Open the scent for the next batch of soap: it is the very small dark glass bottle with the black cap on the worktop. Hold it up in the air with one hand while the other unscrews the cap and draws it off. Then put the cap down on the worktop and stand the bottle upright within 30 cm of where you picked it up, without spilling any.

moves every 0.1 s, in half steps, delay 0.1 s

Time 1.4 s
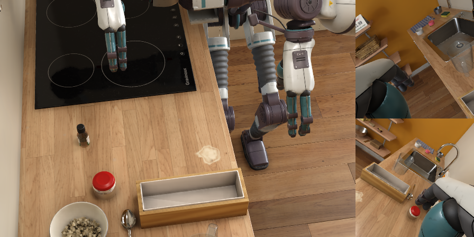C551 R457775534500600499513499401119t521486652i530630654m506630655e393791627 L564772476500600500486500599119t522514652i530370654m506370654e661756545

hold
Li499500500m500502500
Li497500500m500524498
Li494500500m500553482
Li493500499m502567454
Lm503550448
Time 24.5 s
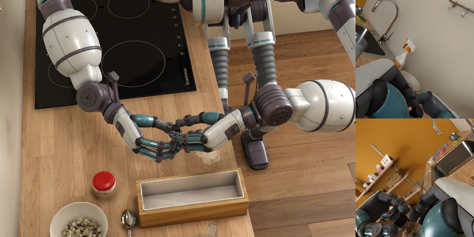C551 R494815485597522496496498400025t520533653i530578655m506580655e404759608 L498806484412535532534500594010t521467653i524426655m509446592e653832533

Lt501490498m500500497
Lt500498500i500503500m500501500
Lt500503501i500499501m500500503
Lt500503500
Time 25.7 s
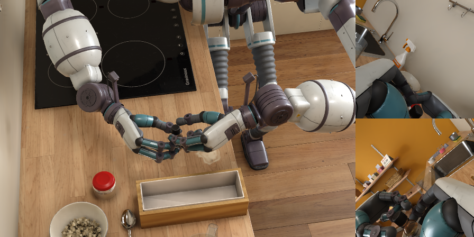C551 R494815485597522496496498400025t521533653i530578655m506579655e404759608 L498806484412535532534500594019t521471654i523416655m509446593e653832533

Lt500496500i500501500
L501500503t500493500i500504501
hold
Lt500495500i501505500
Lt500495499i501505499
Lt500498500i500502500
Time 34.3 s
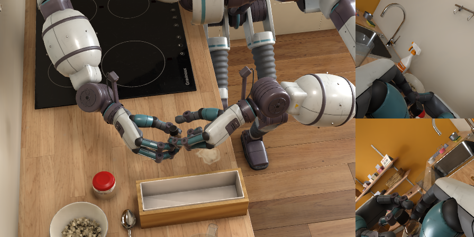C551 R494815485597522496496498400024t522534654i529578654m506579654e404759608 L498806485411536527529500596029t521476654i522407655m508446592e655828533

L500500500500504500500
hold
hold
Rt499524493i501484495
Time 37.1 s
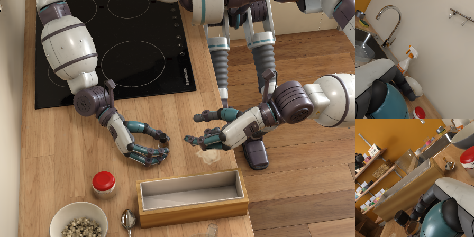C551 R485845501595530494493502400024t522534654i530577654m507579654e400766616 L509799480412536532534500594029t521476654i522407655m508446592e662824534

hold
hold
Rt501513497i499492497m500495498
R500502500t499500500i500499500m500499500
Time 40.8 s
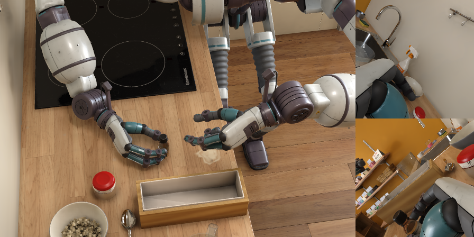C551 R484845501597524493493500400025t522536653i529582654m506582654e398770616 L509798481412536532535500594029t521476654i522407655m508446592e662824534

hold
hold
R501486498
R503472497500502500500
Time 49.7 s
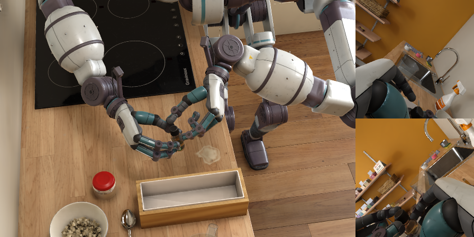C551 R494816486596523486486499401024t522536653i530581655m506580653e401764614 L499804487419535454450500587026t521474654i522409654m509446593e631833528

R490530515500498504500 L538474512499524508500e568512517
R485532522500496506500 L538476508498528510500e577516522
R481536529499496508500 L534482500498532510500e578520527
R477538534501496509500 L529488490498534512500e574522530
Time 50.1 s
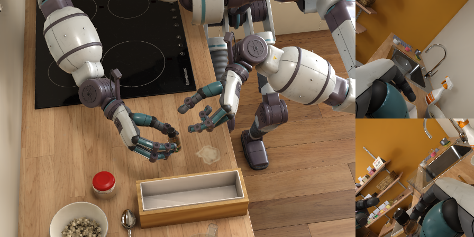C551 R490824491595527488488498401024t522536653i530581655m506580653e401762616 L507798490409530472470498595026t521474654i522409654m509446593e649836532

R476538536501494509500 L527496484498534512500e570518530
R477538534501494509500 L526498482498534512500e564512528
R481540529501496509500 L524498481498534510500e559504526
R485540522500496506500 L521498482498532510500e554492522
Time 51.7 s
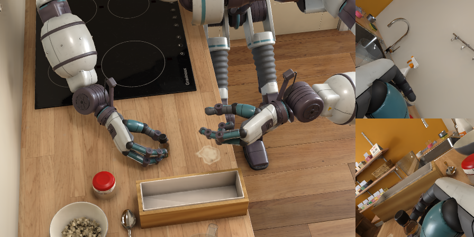C551 R484844501593535493493498400024t521536653i530581654m506580653e400765617 L518796484404512524525500597026t521474654i522409654m509446593e675827542

Rt500506499i500496499m500498500
Rt500499500i500501500m500501500
hold
R500502500t500499500i500501500
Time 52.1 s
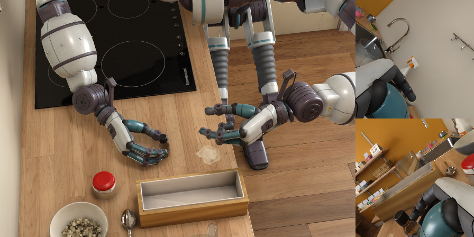C551 R484844501593535493493498400027t521534653i530582655m506581654e400765617 L518796484404512524524500597026t521474654i522409654m509446593e675827542

Rm500501500
Rt500498500i500503500m500503500
Rt500493499i500506499m500508500
Ri500506500
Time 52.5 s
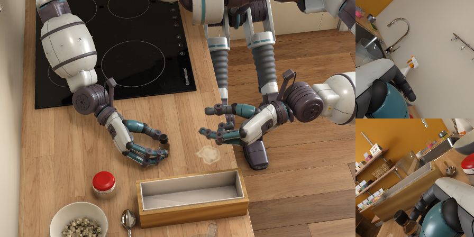C551 R484844501593535493493498400033t521531653i530585655m506585654e400765617 L518796484404512524524500597026t521474654i522409654m509446593e675827542

Rt500496500i500503500m500504501
hold
R500502500500500494500
R500502500501500485500
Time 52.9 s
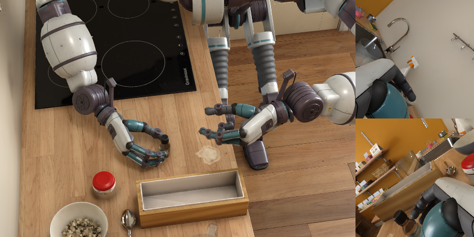C551 R484844501593535493493498400041t521527653i530589655m506589655e400765617 L518796484404512524524500597026t521474654i522409654m509446593e675827542

R500504500502500484500
R501504498501500485500
R501502498501500492500
hold
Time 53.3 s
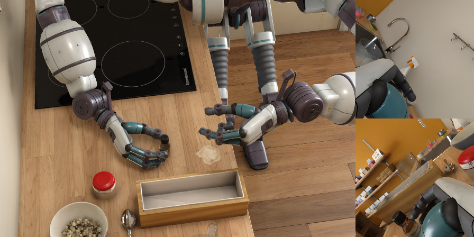C551 R484845501597524493493500400041t521527653i530588655m506589655e398770616 L518796484404512524524500597026t521474654i522409654m509446593e675827542

hold
Rt500503500i500498500m500498500
Rt500506500i500495500m500495500
Rt500506500m500495500
Rt500501500i500499500m500499500
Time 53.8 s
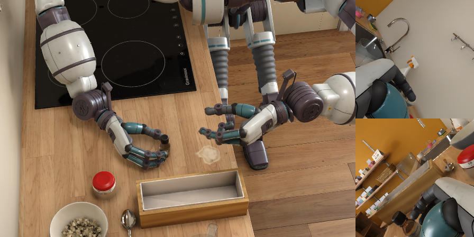C551 R484845501597525493493500400037t521530653i530587655m506587655e398770615 L518796484404512524524500597026t521474654i522409654m509446593e675827542

Rt500506499i500496499m500498499
Rt500501500i500499500m500498500
Rt500504499i500497499m500498499
Rt501509498i500494499m500497499
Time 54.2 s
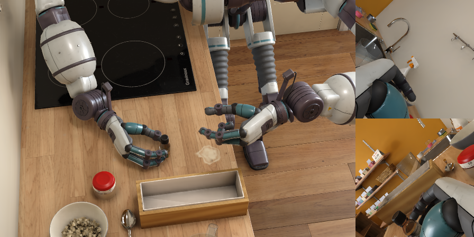C551 R484845501597525493493500400029t521534653i530583654m506583654e398770615 L518796484404512524524500597026t521474654i522409654m509446593e675827542

Rt502516495i500489497m500495498
Rt502520494i500487497m500493498
Rt502520494i499487496
Ri499486496m501492498
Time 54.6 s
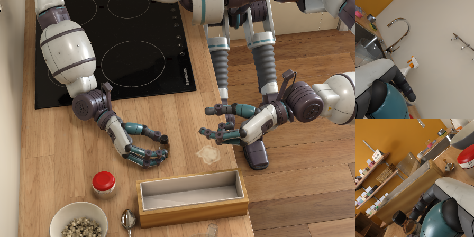C551 R484845500597525493493500400025t522536652i530582654m505582654e398770615 L518796484404512524524500597026t521474654i522409654m509446593e675827542

Ri499485496
Rt502520494
hold
Rt501515496i500489497m500495498
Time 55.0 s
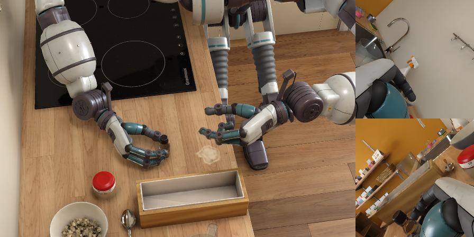C551 R484845500597525493493500400025t521536652i530582654m506581654e398770616 L518796484404512524524500597026t521474654i522409654m509446593e675827542

Rt500505499i500496499m500498499
Rt500499500i500501500m500501500
hold
Ri500501500m500501500
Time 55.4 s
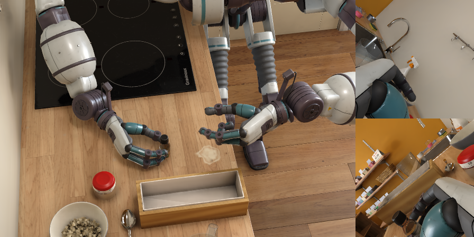C551 R484845501597525493493500400027t521535653i530582654m506582654e398770616 L518796484404512524524500597026t521474654i522409654m509446593e675827542

Rt500499500i500501500m500501500
Rt500498500i500502500m500502500
Rm500502500
hold
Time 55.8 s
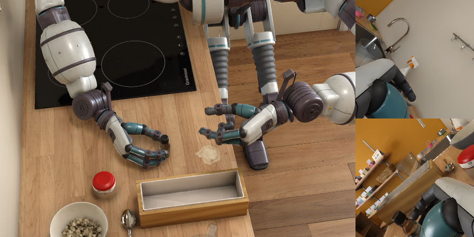C551 R484845501597525493493500400030t521533653i530584654m506584654e398770616 L518796484404512524524500597026t521474654i522409654m509446593e675827542

Rt500498500m500501500
Rm500501500
R502500501i500501500
R504500500t500498501
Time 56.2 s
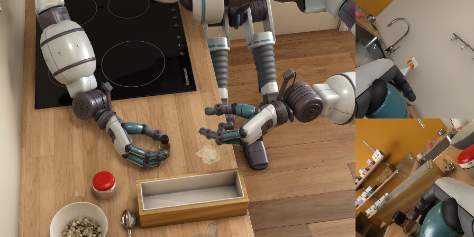C551 R484845501597525493493500400034t521531653i530585654m506586654e398770616 L518796484404512524524500597026t521474654i522409654m509446593e675827542

R504500500
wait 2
Rt501503500i500499500m500498500
Rt501502500i500499500m500499500
Rt501508498i500496499m500498499
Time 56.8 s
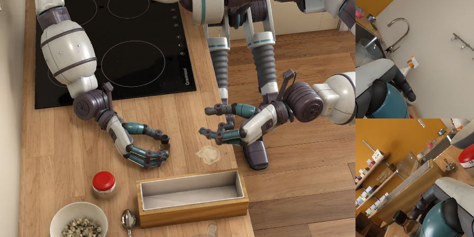C551 R485845500597525493493500400034t521531653i530586654m506585654e398771615 L518796484404512524524500597026t521474654i522409654m509446593e675827542

Rt500502500i500499500m500499500
Rt500501500
Rt500508498i500495499m500497499
Rt501518495i500489497m500494498
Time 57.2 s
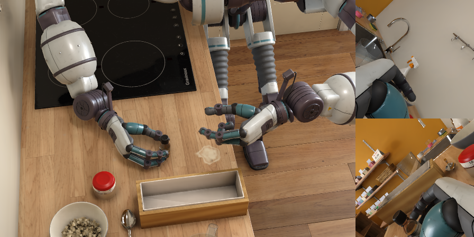C551 R485845500597525493493500400029t522534653i530584654m506584654e398771615 L518796484404512524524500597026t521474654i522409654m509446593e675827542

Rt502520495i500487497m500493498
Rt502518495m500493498
Rt502519495i500487497
Rt502520494i499486496m500492498
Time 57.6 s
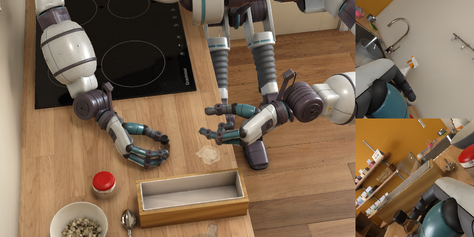C551 R485845500597525493493500400025t522537652i530582654m506583654e398771615 L518796484404512524524500597026t521474654i522409654m509446593e675827542

hold
hold
R502488501
R503476499
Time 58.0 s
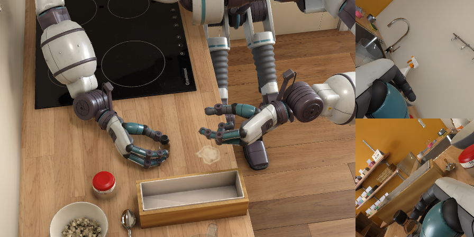C551 R485844500597525493493500400025t522537653i529582654m505583654e398770616 L518796484404512524524500597026t521474654i522409654m509446593e675827542

R506460496
R508450495501500498500
R512438492499500497500
R516430487
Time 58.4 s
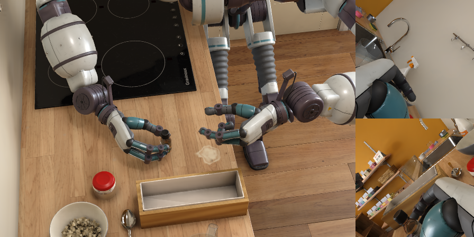C551 R486836500597524493493500400025t522537653i529582654m505583654e400765617 L518796484404512524525500597026t521474654i522409654m509446593e675827542

R522426480
R525428477499500497500
R529438474
R529448474 L498502499
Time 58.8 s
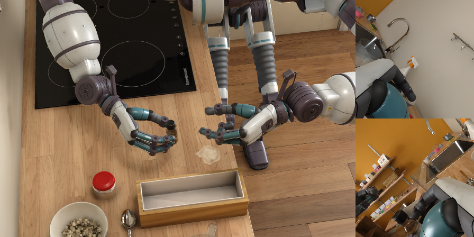C551 R492819495597523493493499400025t522537653i529582654m505583654e403758617 L518796484404512524524500597026t521474654i522409654m509446593e675827542

R528458476499500497500 L491504501
R525466477 L482506504
R521474482 L472510507
R516478487 L465514508
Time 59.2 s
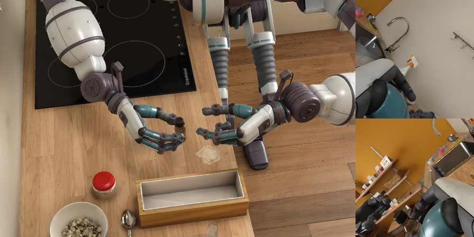C551 R497812490597522493493499400025t522537653i529582654m505583654e404757614 L515797485404512524525500597026t521474654i522409654m509446593e674828541

R509488493498502499500 L465514508
L467512509
L472510507
L478508507e483510494
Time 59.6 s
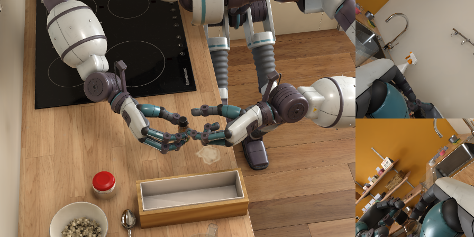C551 R499810489597522492493498400025t522537653i529582654m505583654e404758613 L508800487404512524525500597026t521474654i522409654m509446593e668832539

L489504502e491502497
L497500501e498500499
hold
hold
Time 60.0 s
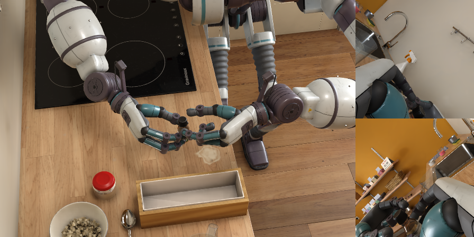C551 R499810489597522492493498400025t522537653i529582654m505583654e403758614 L506801487404512524524500597026t521474654i522409654m509446593e665833538

L493502502t500498500
L486504503t500494500i500504501
L484504503
L486502503t500495500i501504500
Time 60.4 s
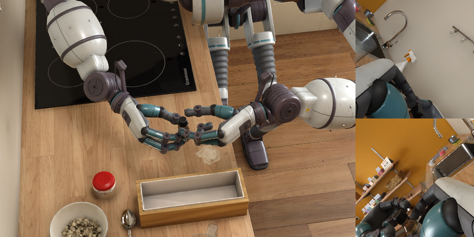C551 R499810489597522492493498400025t522537653i529582654m505583654e403758614 L504801488404512524524500597022t522471654i522411655m509446593e664834538

Lt500499500
Lt500496499i501506499m500500499
Lt500499500i500501500m499500500
Lt500498500i500504500
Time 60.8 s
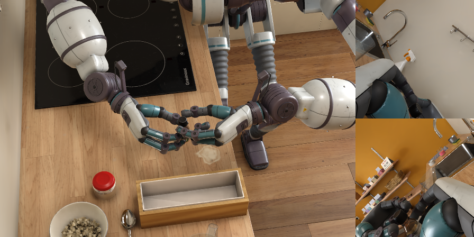C551 R499810489597522492493498400025t522537653i529582654m505583654e403758614 L503801488404512524524500597015t522466653i523416654m509446592e663835537

Lt500497500i500503500
Rt501520494m501492497 Lt500496500i500504500
Li500504500
Lt500497499
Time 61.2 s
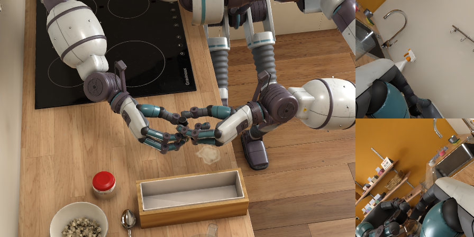C551 R499810489597522492493498400025t521537653i529582654m506582654e403758614 L503801488404512524524500597011t522464653i523419655m508446593e663835537

Lt500492498i501507498m501500497
Lt501487497i502512497m501501496
Lt501487497i502512497
Lm500500496
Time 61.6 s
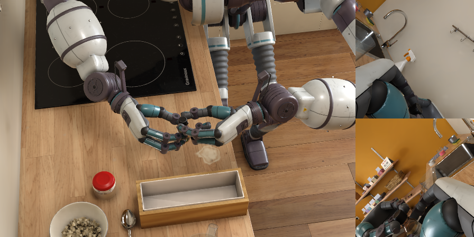C551 R499810489597522492493498400025t521537653i529582654m506582654e403758614 L503801488404512524524500597006t522461653i524422654m509446589e663835537

Lt501487497i502512497m500500496
Lm500500496
Lm500500496
hold
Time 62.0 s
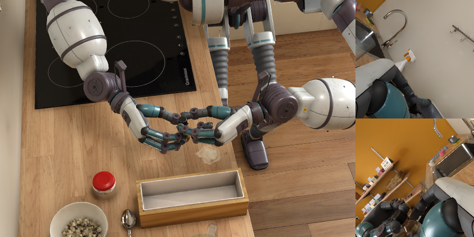C551 R499810489597522492493498400025t521537652i529582654m506583654e403758614 L503801488404512524525500597006t522461653i524422655m509446585e663835537

Lt501491497i501509497m500500498
Lt500497499i500503499m500500501
Lt500501500i500499500m500500502
hold
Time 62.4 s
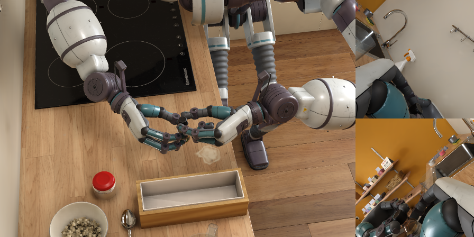C551 R499810489597522492493498400025t521537653i529582654m506582654e403758614 L503801488404512524525500597007t522462653i524421655m509446584e663835537

Lt500501500i500499500
Li500499500
Lt500503500i500497500
Lt500504500i499496500
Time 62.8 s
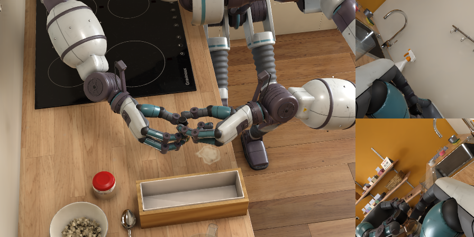C551 R499810489597522492493498400025t521537653i529582654m506582654e403758614 L503801488404512524524500597010t522464653i524420655m509446585e663835537

Li499497500
Lt500503500m500500503
Lm500501504
Lm500501504
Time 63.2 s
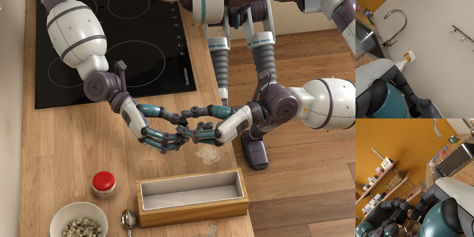C551 R499810489597522492493498400025t521537653i529582654m506582654e403758614 L503801488404512524524500597015t521467653i523417655m509446586e663835537

Lt500497500i500501500m499499506
Lt500495500i501505500
Lt500495500
Lt500499500i500501500
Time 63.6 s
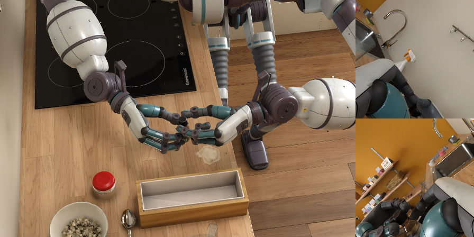C551 R499810489597522492493498400025t521537653i529582654m506582654e403758614 L503801488404512524524500597011t522464653i523419655m508446593e663835537

Lt500495499i500504499m500500499
Lt501490498i501509498m500501496
Lt501486496i502514496
Lm500500496
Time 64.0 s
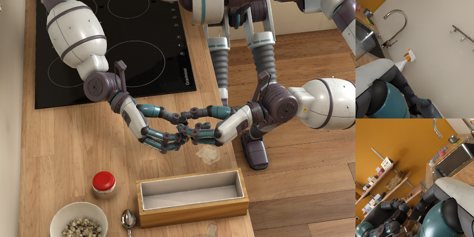C551 R499810489597522492493498400025t521537653i529582654m506582654e403758614 L503801488404512524524500597007t522462653i524422654m508446591e663835537

L501500498t501487496m501500496
Lm501500496
Lm500500496
Lm500500496
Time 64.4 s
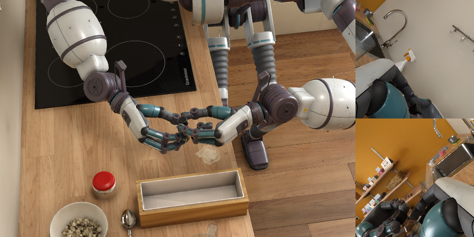C551 R499810489597522492493498400025t521537653i529582654m506582654e403758614 L503801488404512524525500597006t522461653i524423654m509446585e663835537

hold
Lt500490498i501509498m500500498
Lt500497499i500503499m500500501
Lt500501500i500499500m500500502
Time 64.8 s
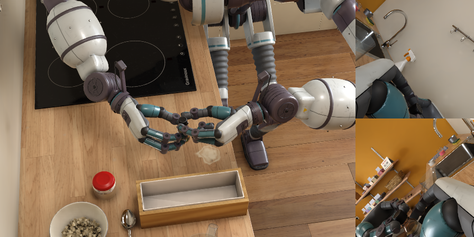C551 R499810489597522492493498400025t521537653i529582654m506582654e403758614 L503801488404512524525500597007t522462653i523422654m509446583e663835537

hold
Li500499500
Lt500501500i500499500
Lt500502500i499497500
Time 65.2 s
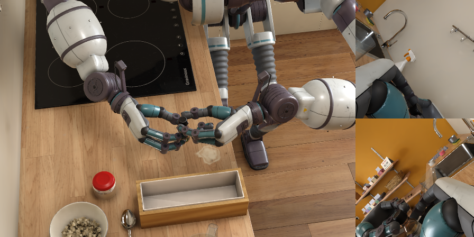C551 R499810489597522492493498400025t521537653i529582654m506582654e403758614 L503801488404512524524500597009t522463653i523421654m509446585e663835537

Lt500503500
Li500499500
Li500499500m500500502
Lt500501500i500499500m500500503
L502500501t500501500i500498500
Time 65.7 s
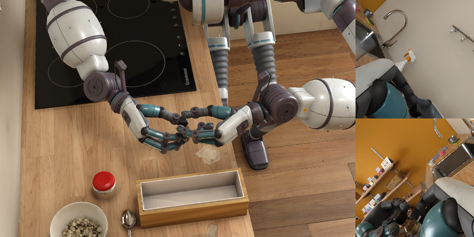C551 R499810489597522492493498400025t521537653i529582654m506582654e403758614 L503801488404512524524500597013t521466653i523419654m509446585e663835537

Lm500500503
L503500499m500500503
Lt500501500
Lm500500503
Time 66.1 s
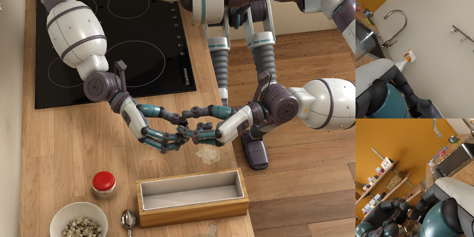C551 R499810489597522492493498400025t521537653i529582654m506582654e403758614 L503801488404512524524500597015t521467653i523417654m509446589e663835537

Lm500500503
hold
L499500502
L499500504t500499500
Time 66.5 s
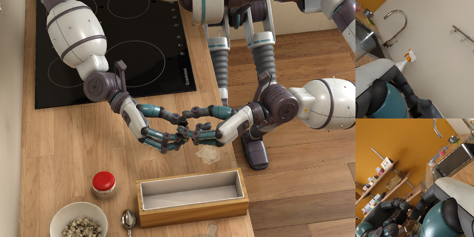C551 R499810489597522492493498400025t521537653i529582654m506582654e403758614 L503801488404512524524500597015t521467653i523417654m509446592e663835537

Lt500496500i500503500
hold
Lt500496500i500503500
Lt500501500i500499500
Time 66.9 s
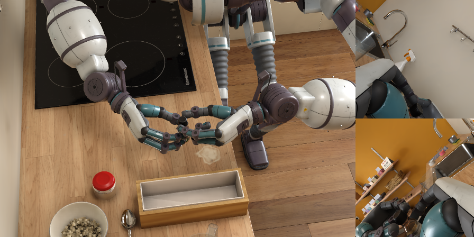C551 R499810489597522492493498400025t521537653i529582654m506582654e403758614 L503801488404512524524500597012t521465653i523418654m509446592e663835537

Lt500497499i500503499m500500499
Lt500501500i500500501m499500501
Li500499500
Lt500496499i500503499m500500499
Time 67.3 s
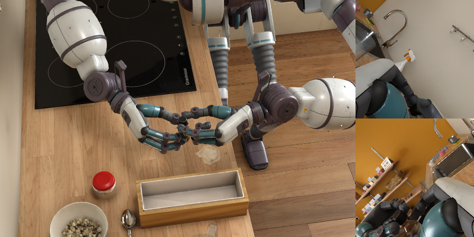C551 R499810489597522492493498400025t521537653i529582654m506582654e403758614 L503801488404512524524500597010t521463653i523420655m509446592e663835537

Lt501489498i501511497m500500496
Lt501486497i502513497
Lm500500496
Lm500500496
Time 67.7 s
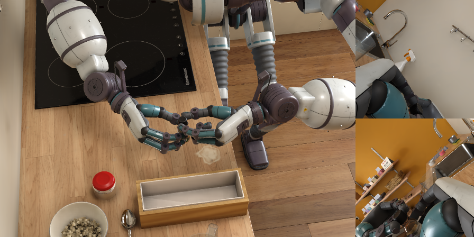C551 R499810489597522492493498400025t521537653i529582654m506582654e403758614 L503801488404512524524500597006t522461652i524422654m508446589e663835537

Li502512497m500500496
Lm500500496
Lt501488497m500500496
hold
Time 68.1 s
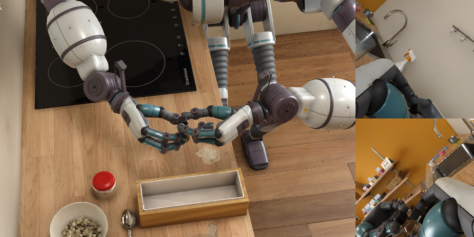C551 R499810489597522492493498400025t521537653i529582654m506583654e403758614 L503801488404512524524500597006t522461653i524423654m509446584e663835537

Lm500500496
hold
Lt501491498i501509498
Lt500497499i500503499m500500501
